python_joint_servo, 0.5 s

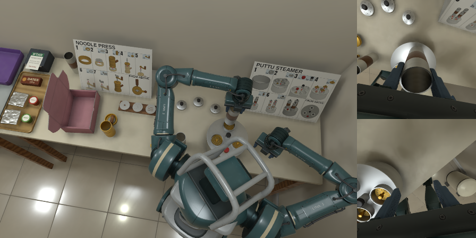R joints 112 35 -106 121 -76 78 -94, 361 -105 180, 0 0 -100, -8 -100 0, 72. L joints 117 33 -98 103 -66 91 -85, 415 104 281, -1 -1 -100, 43 -90 1, 53. Torso joints 396. Base. Camera -135 27 1395, 31 22 -93, 57 -82 0
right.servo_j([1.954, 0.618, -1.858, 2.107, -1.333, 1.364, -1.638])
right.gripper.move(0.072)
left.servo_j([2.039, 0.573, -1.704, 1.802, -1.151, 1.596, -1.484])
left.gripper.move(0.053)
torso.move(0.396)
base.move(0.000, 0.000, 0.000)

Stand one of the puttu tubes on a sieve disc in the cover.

right.servo_j([1.953, 0.619, -1.857, 2.108, -1.333, 1.363, -1.638])
left.servo_j([2.013, 0.560, -1.712, 1.827, -1.173, 1.561, -1.456])
left.gripper.move(0.043)
